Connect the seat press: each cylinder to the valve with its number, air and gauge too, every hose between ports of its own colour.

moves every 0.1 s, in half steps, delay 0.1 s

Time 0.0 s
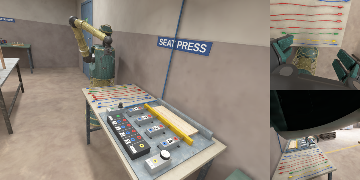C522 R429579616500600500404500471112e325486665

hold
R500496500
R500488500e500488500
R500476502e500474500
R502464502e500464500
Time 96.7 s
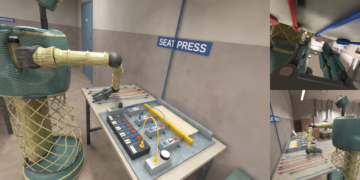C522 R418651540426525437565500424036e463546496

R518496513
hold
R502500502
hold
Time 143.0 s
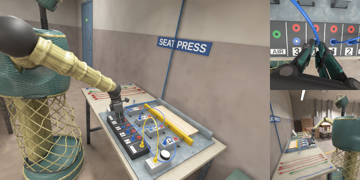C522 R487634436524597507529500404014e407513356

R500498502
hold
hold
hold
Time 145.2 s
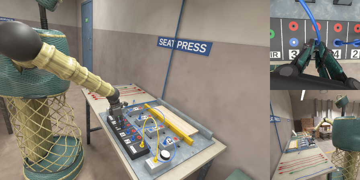C522 R487642436527596508529500404014e409516356

R498536498
hold
hold
R498518500
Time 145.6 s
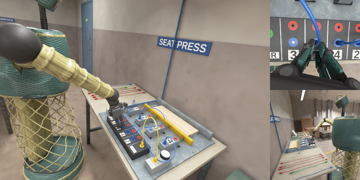C522 R487643436528596508529500404014e409517356

R500508500
R500500502
R502492502
R502490502
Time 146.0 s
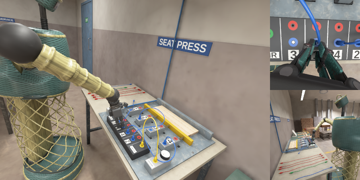C522 R487643436526596508529500404014e409517356

hold
hold
R498498502500500500500
hold
hold
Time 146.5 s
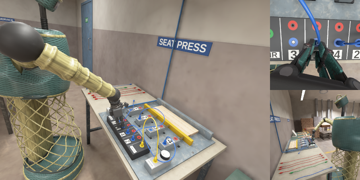C522 R487643436524597508529500404014e410516357

hold
R500498502
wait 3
R500498502500500500510
hold
hold
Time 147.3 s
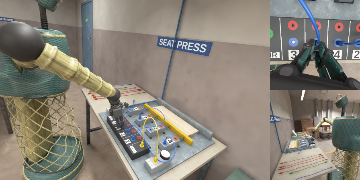C522 R487643436524597508529500404015e410516357

R498500500
R498494500
R500466500500500498500
R500434500500500498518
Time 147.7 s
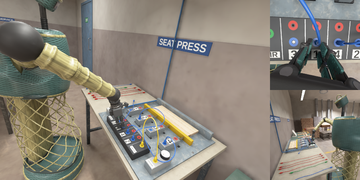C522 R487642436524597508529501404024e410515357

R500410502e460468486
R498398502e456468485
R500396502e457468488
R500396502500502502500e462466494
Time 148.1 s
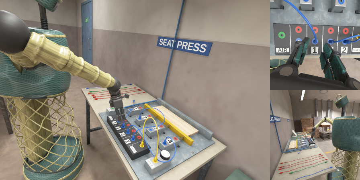C522 R487624436526596508529500404042e401509354

R499396504497508506500e471460502
R499396506497514510500e484454512
R502396512498522516500e498444526
R503400521497528520500e512438540
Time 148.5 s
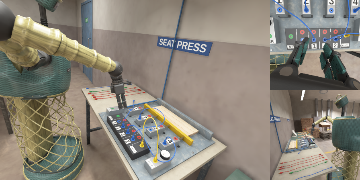C522 R487601436523597506523500403042e395501354

R505410537497532522500e528436555
R508420554498536524500e543434567
R514444573500536524500e559444578
R516474585502536525500e569458581
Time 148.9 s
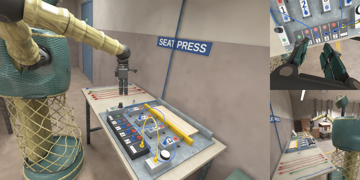C522 R488581443508600501499501400042e399487365

R515500587505536523500e572476575
R514518583505534521500e571492569
R515530579507534521500e568504561
R513536577509536522500e563516552
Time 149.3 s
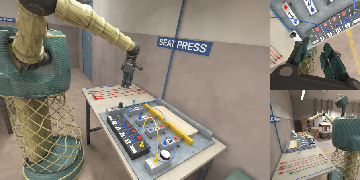C522 R491579462490599503472500404042e415480382

R513542577511536520500e558524545
R513544577513536518500e555530538
R513544575515536518500e550536532
R514544573515536518500e547540525
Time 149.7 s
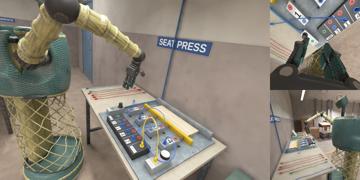C522 R493588479477596514447500415042e428485393

R513546575516538516500e543546521
R515546577518538515500
R513546575520536515500
R513544575520536513500
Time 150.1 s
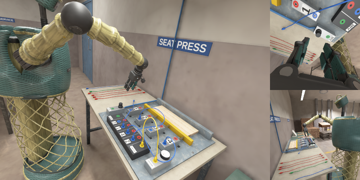C522 R496597496470590532425499433042e438494399

R515544575521536511500e530552504
R517544575523536509500e528558500
R515546573523536507500e526558500
R515548577523538507500e526560502
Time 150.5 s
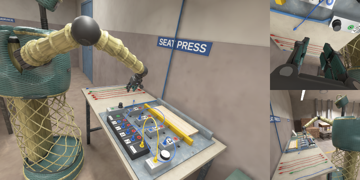C522 R499607513473581552411499455042e445504402

R516550583523538505500e527566506
R520554586524538504500e529572510
R520556586524536502500e529576512
R518558584522534499500e528584514
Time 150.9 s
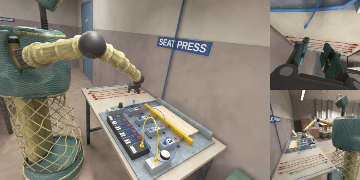C522 R503618531486569571402499482042e452518405

R519560580520532499500
R517560573518528499500
R514554557512520498500
R509542538507512497500
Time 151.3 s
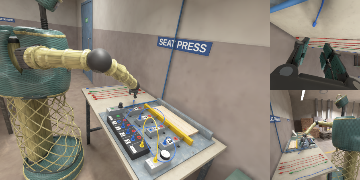C522 R507631549503558581400499504042e458536410

R504522517
R499506504
hold
hold
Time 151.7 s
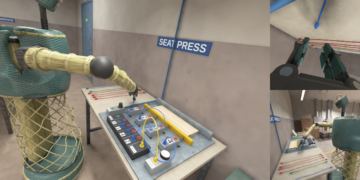C522 R508637554508556583400499510042e460542413

R503516507502500500486
R506534515502502500500
R509548520502502500500
R511552522504502499500
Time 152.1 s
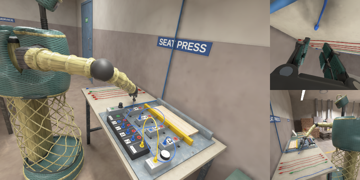C522 R508640556508555583401499510030e461547414

R509550522504504499500
R507544521
R505534519
R504526515
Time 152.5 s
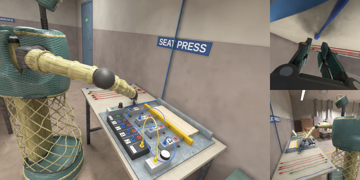C522 R511651560509553584401499512028e462559418

R503518508
R503514507
hold
R500502502
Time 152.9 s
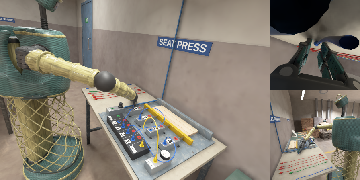C522 R512656563510553584401499512028e462563421

hold
hold
R500502502500500500472
hold
hold
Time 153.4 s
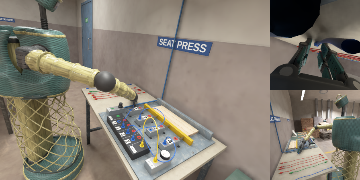C522 R512656563510553584401500512027e462563421

hold
hold
hold
R498488498
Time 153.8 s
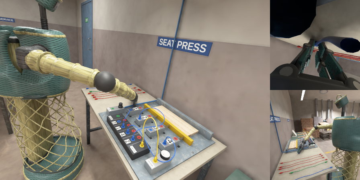C522 R512656563510553584401500512014e462563421

R499466494498498502500
R498446486492494501500e505424505
R493436477482488501500e506390515
R492444475477486503500e503382523
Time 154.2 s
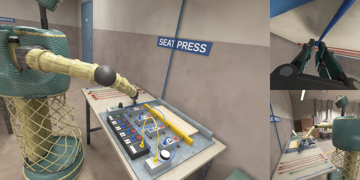C522 R511648561507556582400500509014e463555420

R494458475479486503500e500396528
R496474483486490502500
R499488494
hold
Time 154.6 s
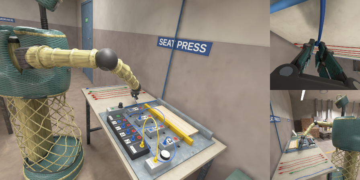C522 R510640556500566575400499501014e463534425

hold
hold
R494486487490492499500
R490470470478484499500
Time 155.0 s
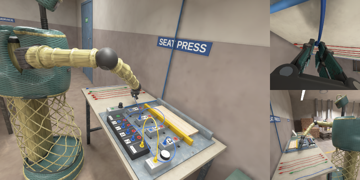C522 R510640556499567574400499500014e463533426

R490456460468480497500
R489454454464476497500
R489452450460474494500
R490454448458476494500
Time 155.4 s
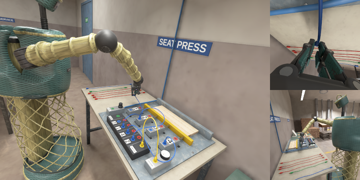C522 R508631546491582556401500484014e460512434

R490456446459476492500e466402564
R490458448461474490500e465414560
R491460448463474489500e462416563
R492460446462474486500e458418565
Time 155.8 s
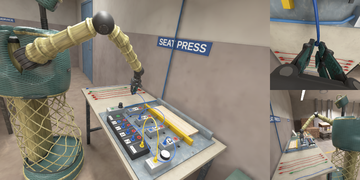C522 R506621534490595529406500466014e453491446

R490462444462474484500
R488464442464474483500
R489466440464476481500
R487472437467476479500
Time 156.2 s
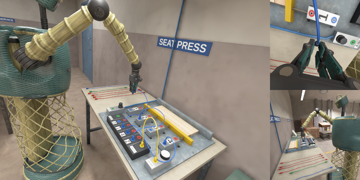C522 R504613522499600502414500448014e443474459

R487484435467476477500e445444573
R488500433469476477500e449456583
R489528438473478478500e458476607
R491552448477480480500e471502625
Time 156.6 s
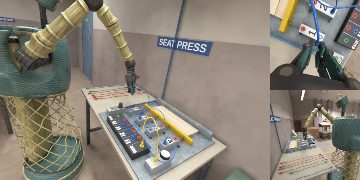C522 R501612507518597481425501434014e431461475

R493576465482486487500e501532605
R495588479491494493500e530552555
R498584488e542554514
R499564494e542544492
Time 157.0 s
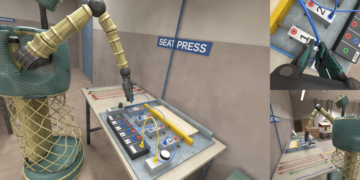C522 R500628500527592473431499428014e431467494

R498534500e526524490
Re507508497
hold
hold
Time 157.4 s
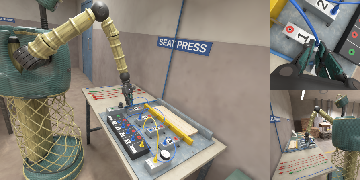C522 R500635500528592473431500428014e437473492

R500500500
hold
hold
hold
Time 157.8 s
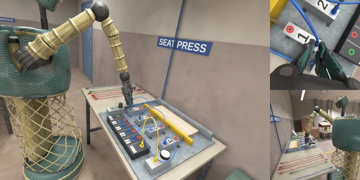C522 R500635500528592473431500428014e436473492

R500502500
hold
hold
hold
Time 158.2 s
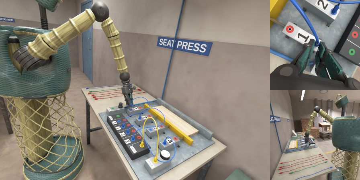C522 R500635500528592473431500428014e437473493

R500504500e505504495
R500512498500498498500e512508490
R500518498e514512490
R500518498502500498500e513514494
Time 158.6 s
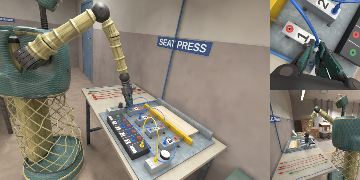C522 R500637500529592474432500427014e438474491

R500516500
R500512500
R500510500e507510497
R500508500e510508485
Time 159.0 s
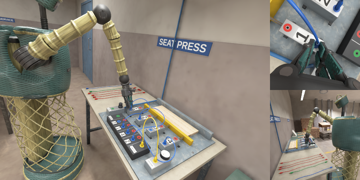C522 R500640500529592474431501427014e440477491

hold
hold
hold
R500514500
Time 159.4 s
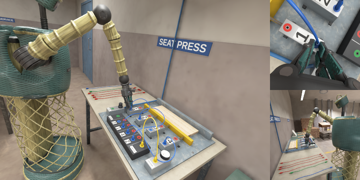C522 R500640500529592474431501427014e441477490

R500522500
R500526500e515520494
R498528498e519522481
R498532498e522524475
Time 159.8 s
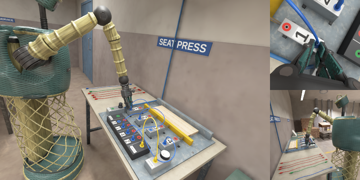C522 R500642500531591473431502427014e441478491

R500536498e527526470
R500532498
R500528498
R500518498
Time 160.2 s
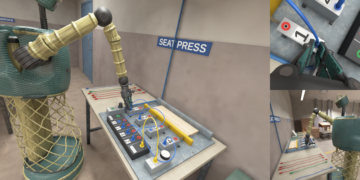C522 R500643500531591473432502427014e443480490

R500508498
R502498500
R502490500
hold
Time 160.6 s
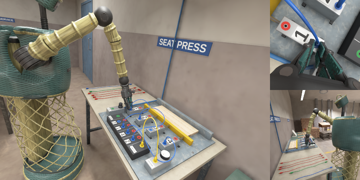C522 R500643500529592474432501427014e443479487

R502490500
hold
hold
R498498500500500500500
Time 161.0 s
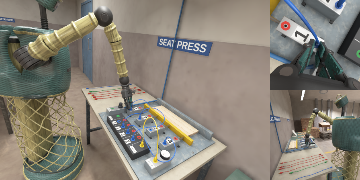C522 R500643500528593475431501427014e444479484

hold
hold
hold
R500500500
hold
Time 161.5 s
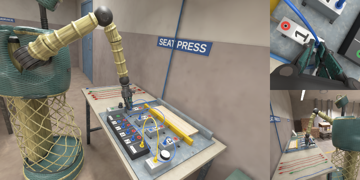C522 R500643500528593475432501427014e444479484

hold
hold
R500500500500500500510
hold
hold
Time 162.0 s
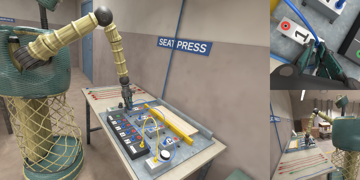C522 R500643500528593475432501427017e444479484

hold
R500492500
R500460500498500500500
R500426500496500499518e472452470
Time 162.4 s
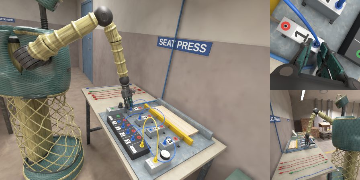C522 R500642499528593475432501427024e444479484

R498402502e463440450
R496394501500500502500e459438435
R495394503503496507500e460442417
R495394507509492509500e465452398
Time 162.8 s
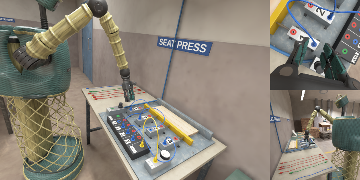C522 R500623500528592473432500427042e436467474

R486400514514484516500e473470369
R476412523517478523500e485494356
R467428533520474529500
R459448543520474531500
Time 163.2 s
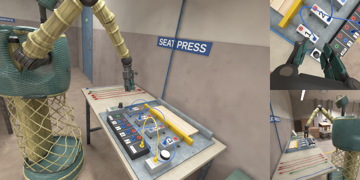C522 R496601503520597485441499420042e430459448

R452472552518474531500
R447494557517474533500
R443514556517472535500e549572457
R446528553515472537500e557582472
